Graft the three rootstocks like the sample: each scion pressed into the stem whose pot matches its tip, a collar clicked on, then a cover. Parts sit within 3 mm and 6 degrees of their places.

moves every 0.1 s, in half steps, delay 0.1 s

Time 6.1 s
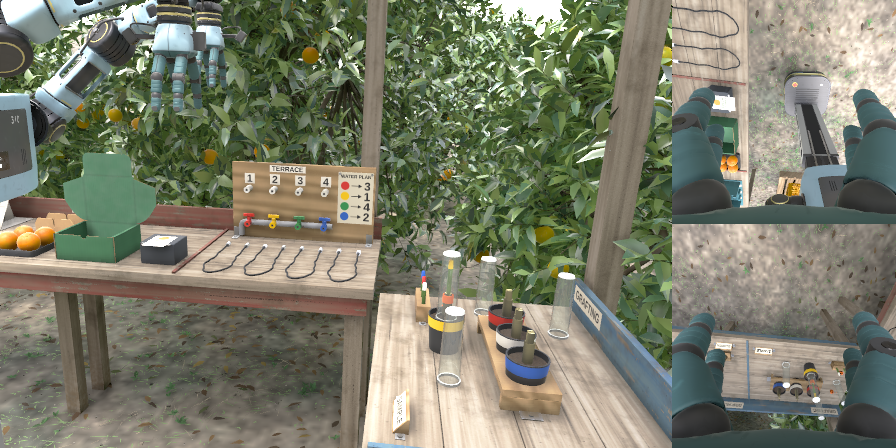C515 R430509495500600500499500600112t519434631i519566631m481566631r481434631e363485474 L420499595500600500501500400112t519566631i519434631m481434631r481566631e352477609

B516503490
B521503487
B525504485
B528504482
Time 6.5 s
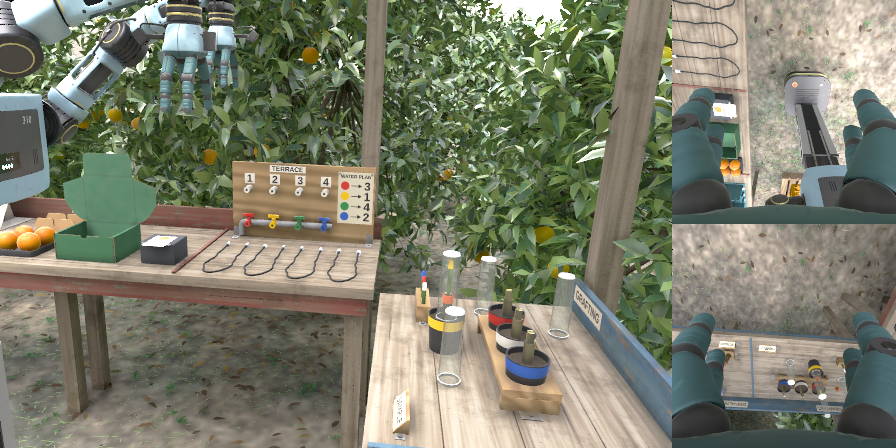C515 R436509492500600500502500600112t519434631i519566631m481566631r481434631e367485474 L430500592500600500497500400112t519566631i519434631m481434631r481566631e361477608

B532505479
R495498498 B536505477
L497498499 B540506475
B543506473
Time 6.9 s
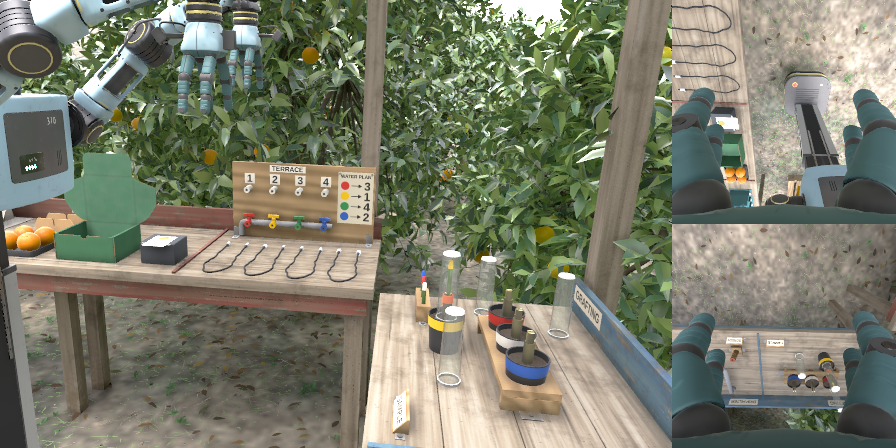C515 R447509485500600500509500600112t519434631i519566631m481566631r481434631e377485471 L447499585500600500491500400112t519566631i519434631m481434631r481566631e378477606

B546506471
B549506470
B551507468
B553507467
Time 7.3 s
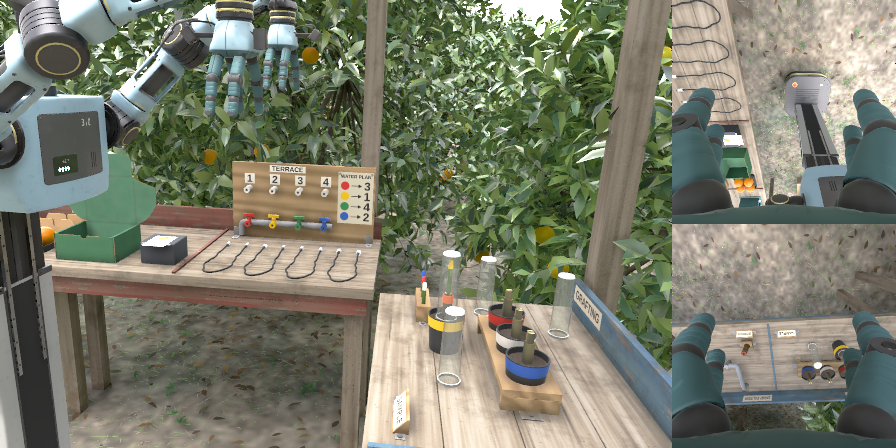C515 R462509474500600500517500599112t519434631i519566631m481566631r481434631e390485467 L471499574500600500483500402112t519566631i519434631m481434631r481566631e403477600

B554507466
B556507465
B557508464
B557508464
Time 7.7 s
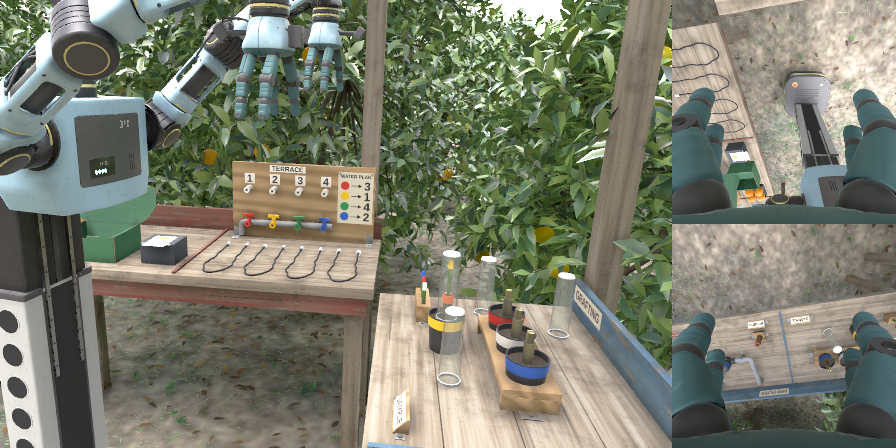C515 R476509461500600500526500597112t519434631i519566631m481566631r481434631e405485460 L494499560500600500474500403112t519566631i519434631m481434631r481566631e431477592

B557508464
B557507464
B557507465
B556507466
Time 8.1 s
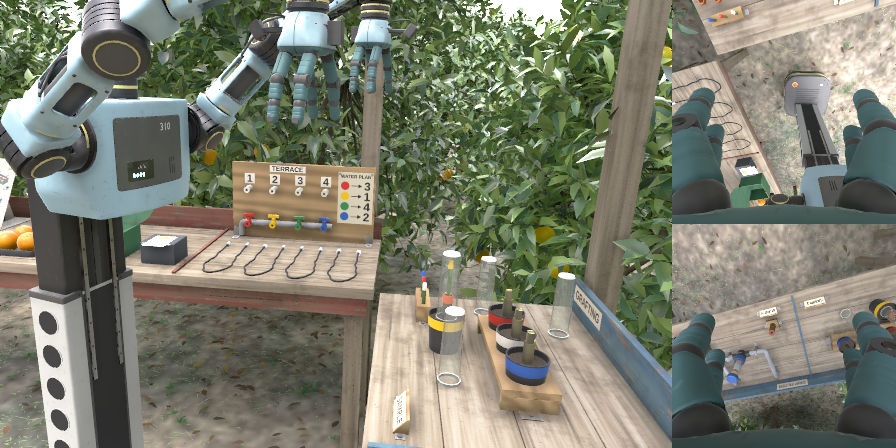C515 R491509445500600500536500593112t519434631i519566631m481566631r481434631e421485451 L520500541500600500464500407112t519566631i519434631m481434631r481566631e461477579

B554507466
B553507467
B551507468
B548507470
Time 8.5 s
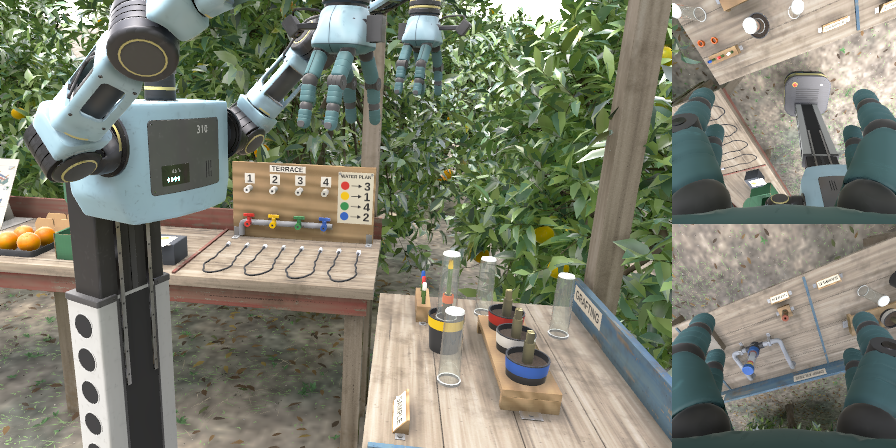C515 R506509426500600500546500589112t519434631i519566631m481566631r481434631e435485441 L545499518500600500454500411112t519566631i519434631m481434631r481566631e487477565

B545506471
B543506473
B540506475
B536505478
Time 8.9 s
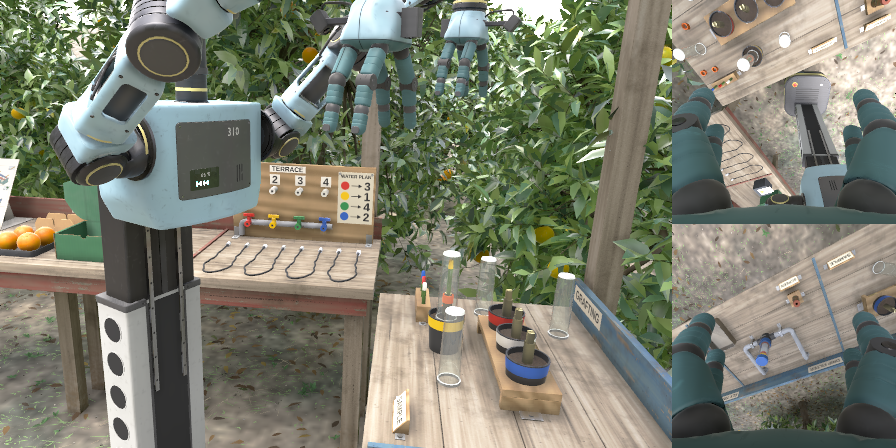C515 R515509411500600500554500584112t519434631i519566631m481566631r481434631e445485431 L561499500500600500446500416112t519566631i519434631m481434631r481566631e509476550

B532504480
B528504482
B523504485
B519503488
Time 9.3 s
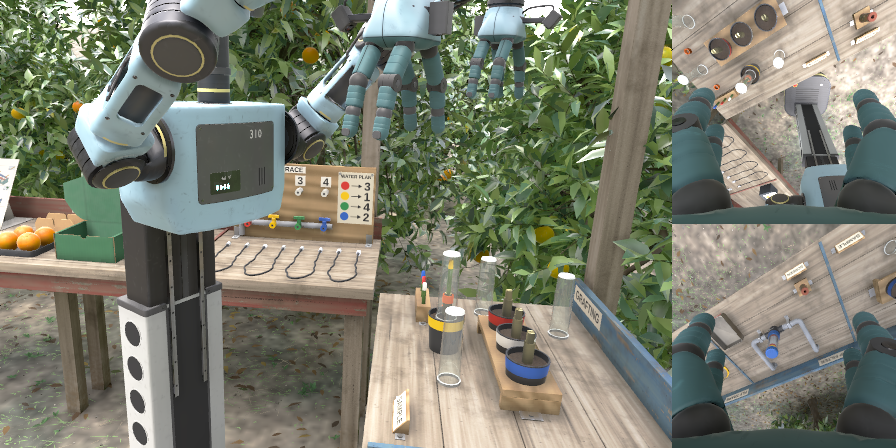C515 R520509400500600500558500581112t519434631i519566631m481566631r481434631e452485424 L572500486500600500442500419112t519566631i519434631m481434631r481566631e523476539

B515502491
B511502493
B506501496
hold
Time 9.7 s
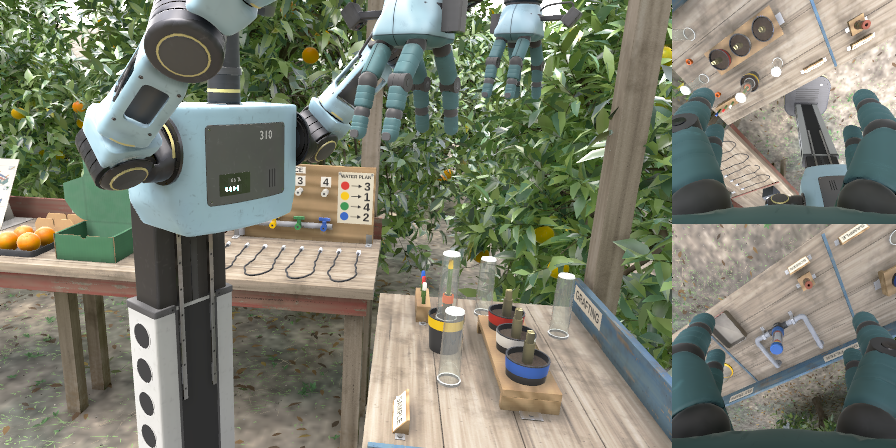C515 R522509395500600500560500580112t519434631i519566631m481566631r481434631e456485420 L576499480500600500439500420112t519566631i519434631m481434631r481566631e530476533

hold
hold
hold
hold
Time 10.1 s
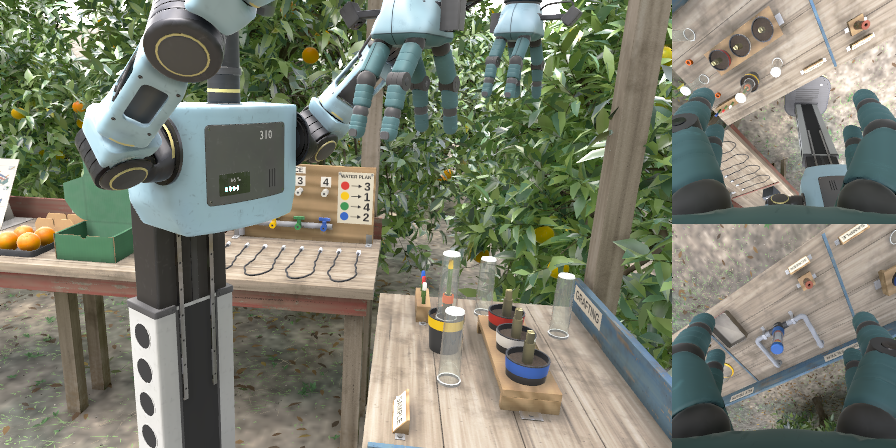C515 R522509395500600500560500580112t519434631i519566631m481566631r481434631e456485420 L576499480500600500439500420112t519566631i519434631m481434631r481566631e530476533

hold
hold
hold
hold
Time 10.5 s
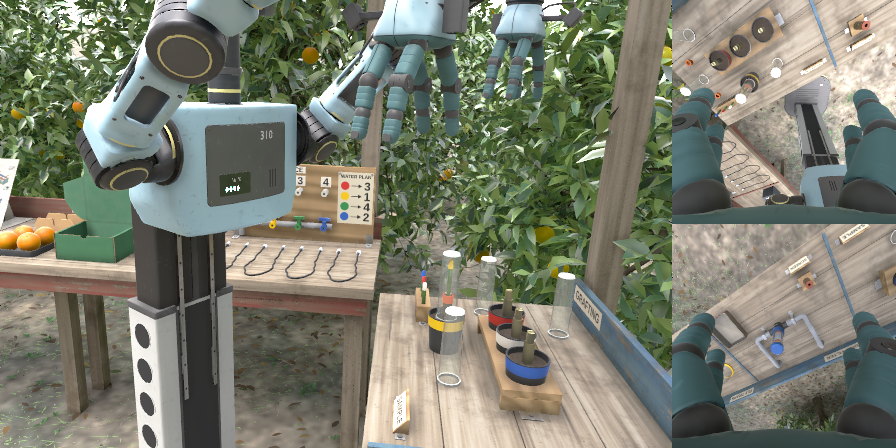C515 R522509395500600500560500580112t519434631i519566631m481566631r481434631e456485420 L576500479500600500439500420112t519566631i519434631m481434631r481566631e530477532

L491514533500496500500t500490500i500510500m500510500r500490500e511496545
L488534563501492502500t500488500i500512500m500512500r500488500e522498595
L485558594501490502500t500489500i500512500m500512500r500488500e535512641
L481574610501488502500t500489500i500511500m500511500r500489500e542536653
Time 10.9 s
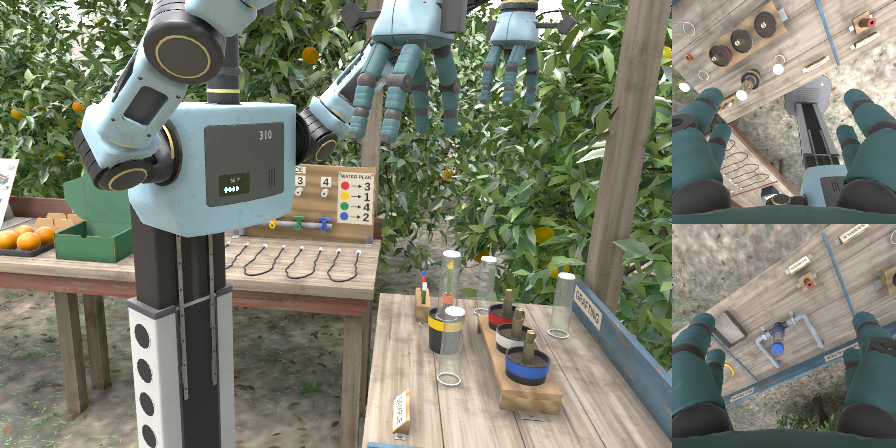C515 R522509394500600500560500580112t519434631i519566631m481566631r481434631e456485420 L575502483500600500441500419102t519558632i519441632m481441632r481559632e531476540

L481586617500486500500t500489500i500511500m500511500r500489500e538556653
L480592615501486502500t500489500i500511500m500511500r500489500e533574640
L480598609501486502500t500489500i500511500m500511500r500489500e526588627
L479600607501486504500t500489500i500511500m500511500r500489500e519600617
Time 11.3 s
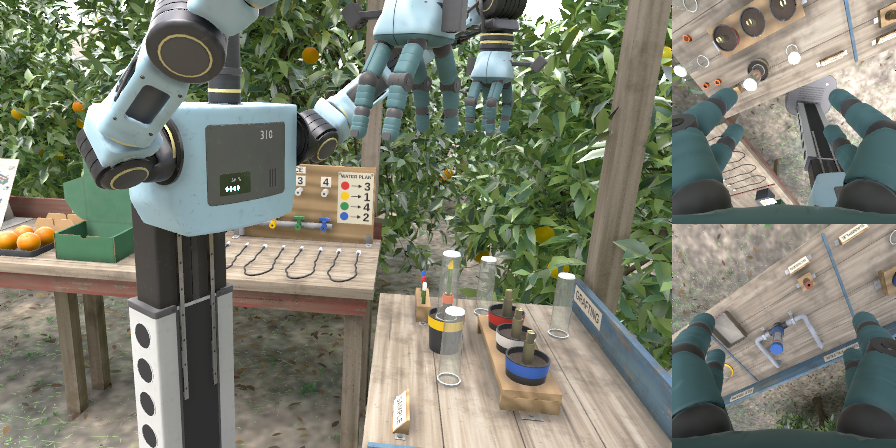C515 R522509395500600500560500580112t519434631i519566631m481566631r481434631e456485420 L572518505499600500448500414073t519544631i519455631m481455631r481545631e538483566

L479602607503486503500t500489500i500511500m500511500r500489500e510608608
L479602607503484503500t500488500i500511500m500511500r500489500e500620601
L481604606503484503500t500488500i500512500m500512500r500488500
L481604606501484504500t500489500i500512500m500512500r500488500
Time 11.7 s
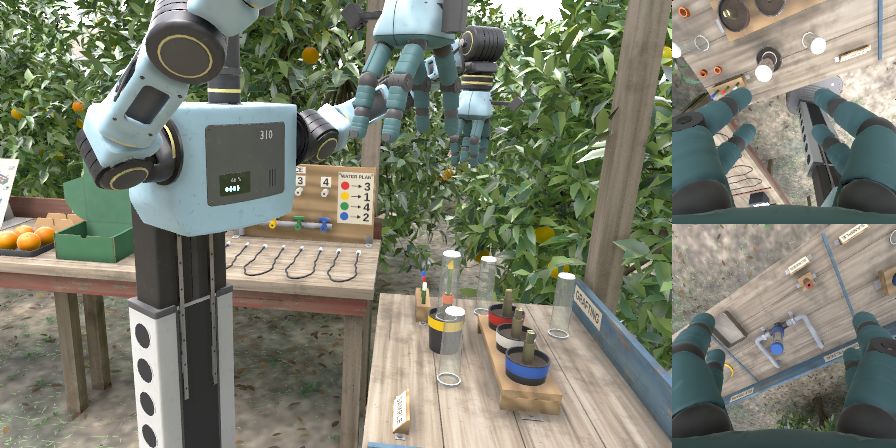C515 R522509395500600500560500580112t519434631i519566631m481566631r481434631e457485420 L570533521498600500455500411051t519532631i519465632m481465632r481535632e540502587

L480606604501486504500t500494500i500507500m500507500r500493500
L481608602503486503500t500496499i500506499m500506499r500494499
L481610602503486503500t500496499i500506499m500506499r500494499e437614559
L481610602503486503500t500491497i500513496m500513496r500487496e421588556
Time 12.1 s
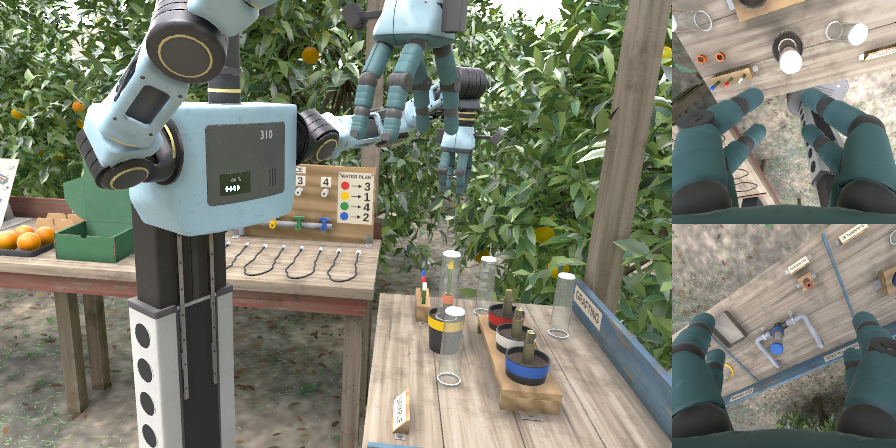C515 R522509395500600500560500580112t519434631i519566631m481566631r481434631e457485420 L567554540497600500464499407030t519522631i519476631m481476631r481524631e534524601

L481610602503484503500t500497499i500505499m500505499r500495499e405560558
L480610604503484503500t500502501i500499501m500499501r500501501e397530555
L481610602503484503500i500495502m500495502e400504547
L481610600503486501500t500504501r500504501e404492539
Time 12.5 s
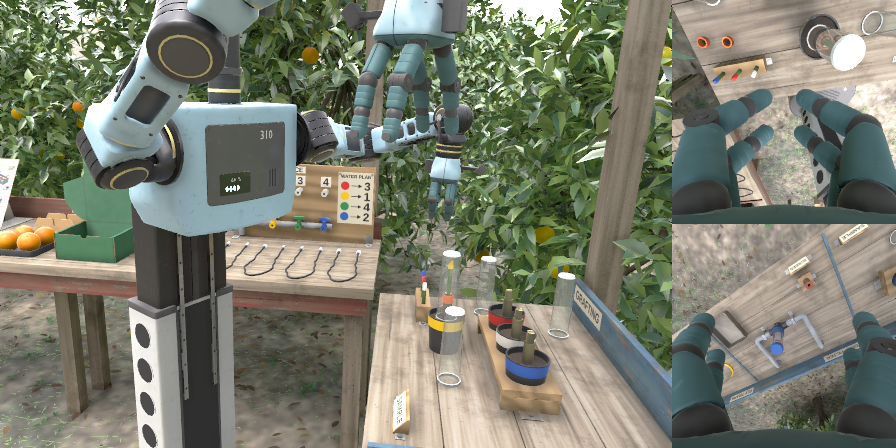C515 R522509395500600500560500580112t519434631i519566631m481566631r481434631e457485420 L564573557495600500472498404021t519519630i519481630m481481630r481519630e519538610

L484612596504486500500e418496527
L482612593503486501500e426502520
L484614586503486501500e442508512
L483612579503486501500e454504509
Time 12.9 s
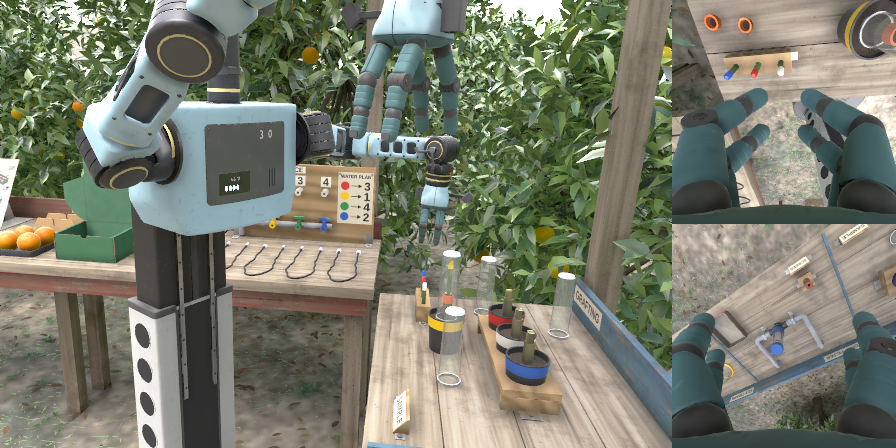C515 R522509395500600500560500580112t519434631i519566631m481566631r481434631e457485420 L562590572494600501480499402027t519521631i519479631m481479631r481521631e503537616

L488600563502488499500e474504504
L489582545502490499500e487506501
L494550524
L495524508
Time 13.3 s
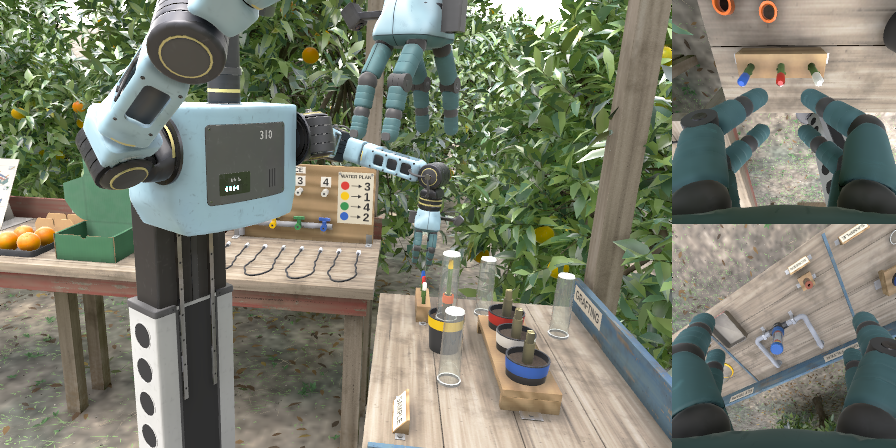C515 R522509395500600500560500580112t519434631i519566631m481566631r481434631e457486420 L560609584493600501488500401027t519522631i519479631m481479631r481521631e497538617

hold
R496500500
hold
hold
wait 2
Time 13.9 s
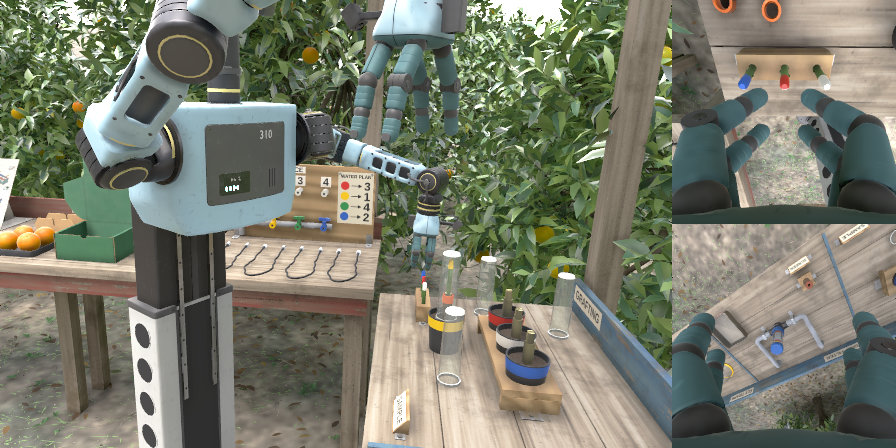C515 R522509395500600500560500580112t519434631i519566631m481566631r481434631e457485420 L560611585493600501488500401027t519522631i519479631m481479631r481521631e497539617

L496496500
hold
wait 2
L491506499i500502500m500502500
L487514501t500496499i500507498m500507498r500494499
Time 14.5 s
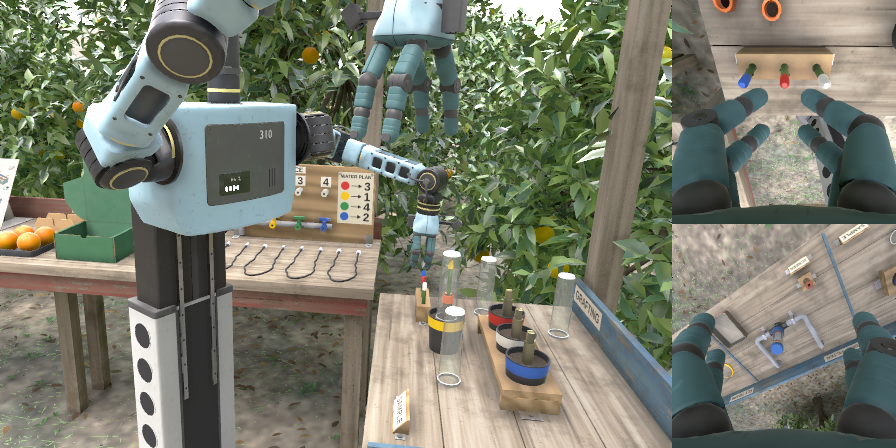C515 R522509395500600500560500580112t519434631i519566631m481566631r481434631e457485420 L560611585493600501488500401027t519522631i519479631m481479631r481521631e496538617

L487528501t500500501i500501500m500501500r500499500
L491540499498500501500t500495499i500508498m500508498r500493498
L496552500t500501501i500497501m500497501r500501501
L496554500e516508496
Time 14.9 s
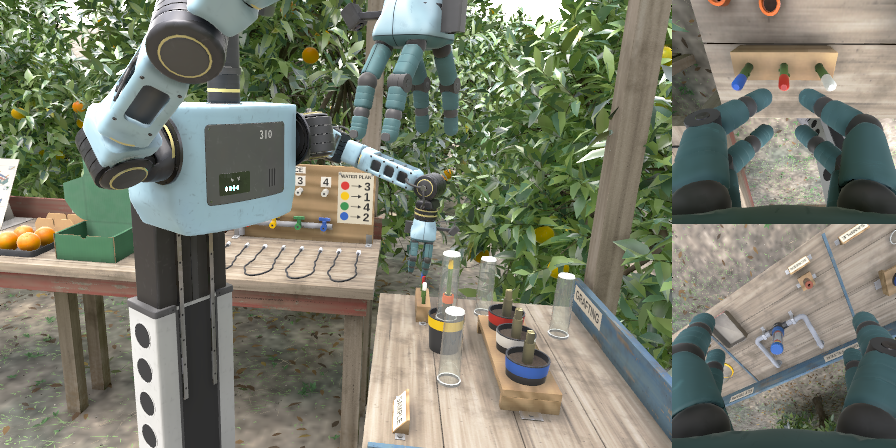C515 R522509395500600500560500580112t519434631i519566631m481566631r481434631e457485420 L558616585493600501488500401019t519519631i519484630m481484630r481518630e496538617

L496540500i500496501m500496501r500503501
Lt500501500
hold
hold
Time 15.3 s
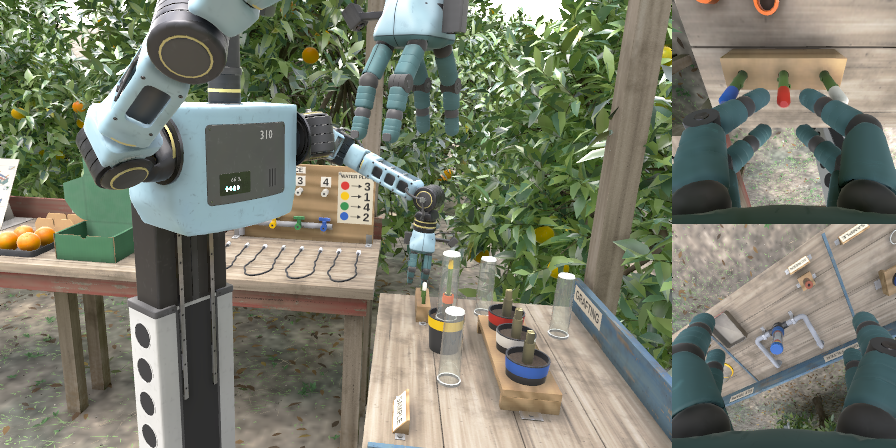C515 R522509395500600500560500580112t519434631i519566631m481566631r481434631e457485420 L558623585493600500488500401024t519520631i519480631m481480631r481520631e499539617

L498498501
hold
L500500500t500490500i500505500m500505500r500495500
L500502500
L497504499t500495500i500505500m500505500r500495500
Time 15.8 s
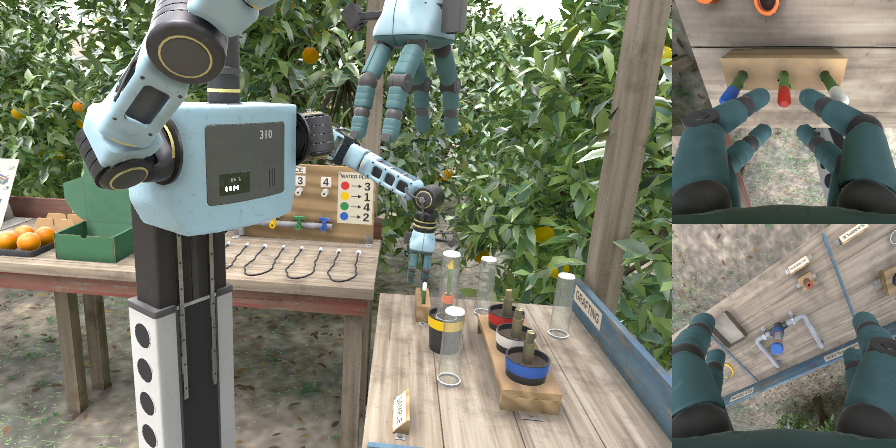C515 R522509395500600500560500580112t519434631i519566631m481566631r481434631e457485420 L558623585493600500488499401024t519520631i519480631m481480631r481520631e499539617

L497502499t500496500i500505500m500505500r500495500
Li500505500m500505500r500495500
Lt500499500i500501500m500501500r500499500
Lt500496498i500506498m500506498r500495498
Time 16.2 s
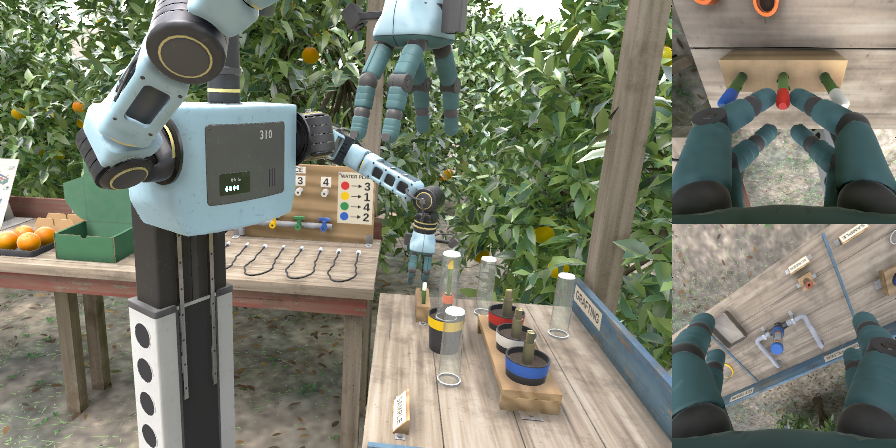C515 R522509395500600500560500580112t519434631i519566631m481566631r481434631e457485420 L558624585493600500488499401009t519511631i519486631m481487631r481513631e499539617

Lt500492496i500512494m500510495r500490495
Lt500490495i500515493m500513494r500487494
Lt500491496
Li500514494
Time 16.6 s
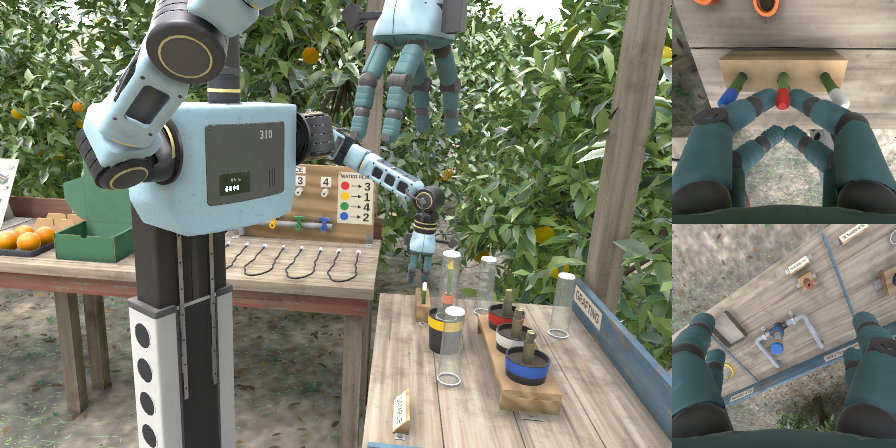C515 R522509395500600500560500580112t519434631i519566631m481566631r481434631e457485420 L558624585493600500488499401006t519510630i519488631m481494628r481507628e499539617

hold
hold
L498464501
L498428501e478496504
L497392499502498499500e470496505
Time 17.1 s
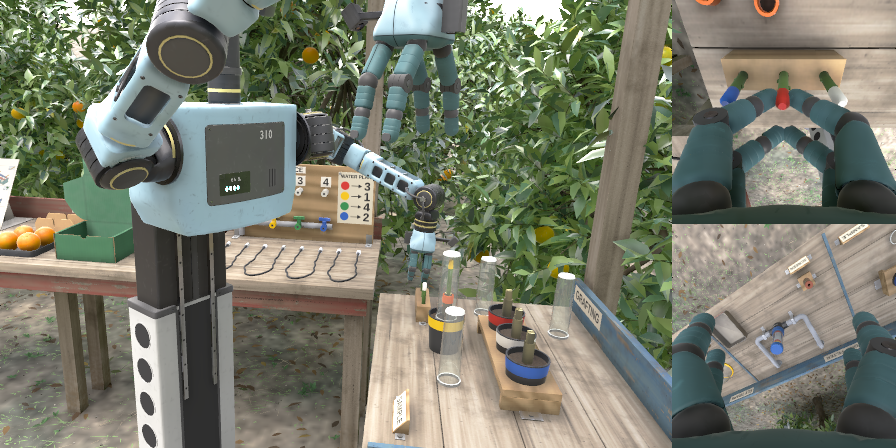C515 R522509395500600500560500580112t519434631i519566631m481566631r481434631e457485420 L559623585493600500488499401005t519510630i519488631m481494628r481506628e499539617

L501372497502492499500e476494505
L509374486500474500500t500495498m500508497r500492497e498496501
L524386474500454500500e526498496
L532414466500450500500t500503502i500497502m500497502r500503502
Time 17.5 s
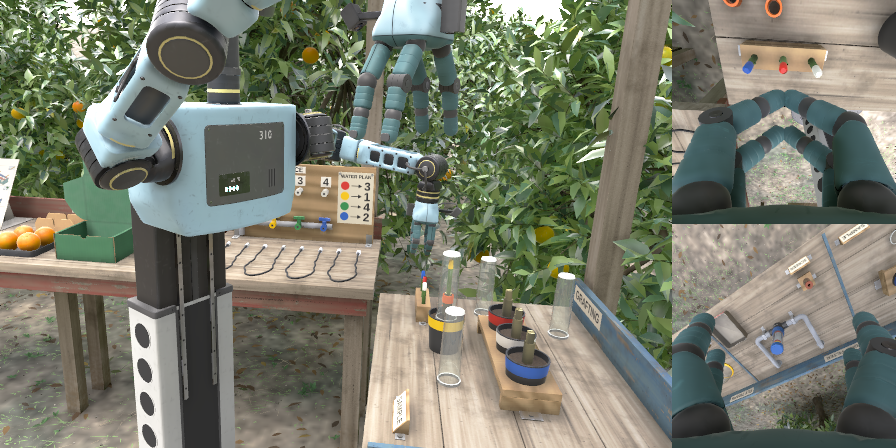C515 R522509395500600500560500580112t519434631i519566631m481566631r481434631e457486420 L559601584494600500497500400000t518506629i519494628m481494628r481506628e494538618

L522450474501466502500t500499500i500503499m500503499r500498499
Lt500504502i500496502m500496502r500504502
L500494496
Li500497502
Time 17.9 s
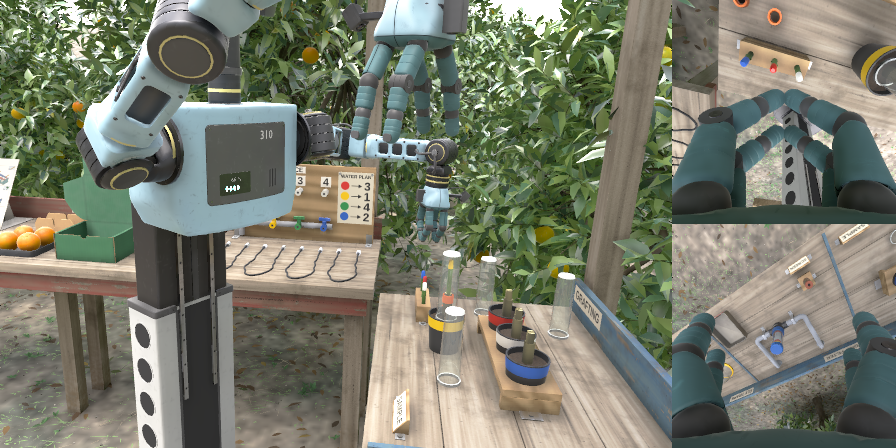C515 R522509395500600500560500580112t519434631i519566631m481566631r481434631e457485420 L563592580493600499516500401000t518508630i519492630m481493630r481508630e499538617

hold
hold
L488520509500508500500t500503500i500497500m500497500r500503500
L477544519500518500500t500511500i500489500m500488500r500511500
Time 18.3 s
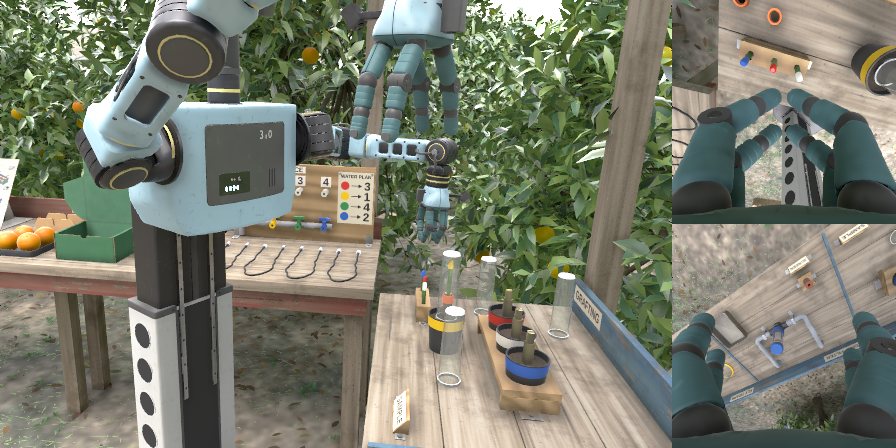C515 R522509395500600500560500580112t519434631i519566631m481566631r481434631e457485420 L563592580493600499515500401004t518510631i519490631m481490631r481510631e500538617

L470574527500528500500i500489500e470500505
L471594524500534500500e479506502
L479606519500534500500m500496500
L487606510499530498500
